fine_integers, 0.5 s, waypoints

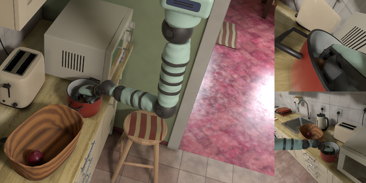R 372 -158 24, 10 -5 -99, 90 -42 11, 49, tips 15 14 124, 23 77 125, 5 78 125, -13 72 122, -33 72 110. Camera -22 1228 1460, 7 -74 -67, -96 -23 15
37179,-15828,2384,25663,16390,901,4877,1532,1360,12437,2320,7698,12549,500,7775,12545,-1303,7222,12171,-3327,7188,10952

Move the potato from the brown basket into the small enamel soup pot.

37176,-15830,2399,25664,16390,903,5433,1531,970,12445,2334,8049,12556,500,8110,12561,-1312,7581,12184,-3385,7525,10952
